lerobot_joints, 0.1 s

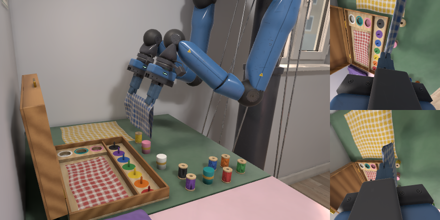R joints -15 -1 129 -6 -108 102, 455 -136 188, 37 0 -93, -93 0 -37, 2. L joints -32 5 123 -11 -108 -64, 455 34 189, 37 -1 -93, -93 0 -37, 2. Torso joints 706. Base. Camera 814 795 410, -46 -84 -29, -88 47 5
{"right_j1.pos": -15.4, "right_j2.pos": -0.8, "right_j3.pos": 129.4, "right_j4.pos": -6.0, "right_j5.pos": -107.6, "right_j6.pos": 102.3, "right_grip.pos": 2, "left_j1.pos": -31.6, "left_j2.pos": 5.1, "left_j3.pos": 122.5, "left_j4.pos": -11.5, "left_j5.pos": -108.3, "left_j6.pos": -64.0, "left_grip.pos": 2, "t1.pos": 705.9, "forward.pos": 0.0, "left.pos": 0.0, "turn_left.pos": 0.0}

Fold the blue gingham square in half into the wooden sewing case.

{"right_j1.pos": -19.6, "right_j2.pos": 3.8, "right_j3.pos": 124.0, "right_j4.pos": -7.6, "right_j5.pos": -106.2, "right_j6.pos": 106.0, "right_grip.pos": 6, "left_j1.pos": -25.2, "left_j2.pos": 5.7, "left_j3.pos": 121.6, "left_j4.pos": -9.8, "left_j5.pos": -106.2, "left_j6.pos": -69.6, "left_grip.pos": 5, "t1.pos": 706.0, "forward.pos": 0.0, "left.pos": 0.0, "turn_left.pos": 0.0}
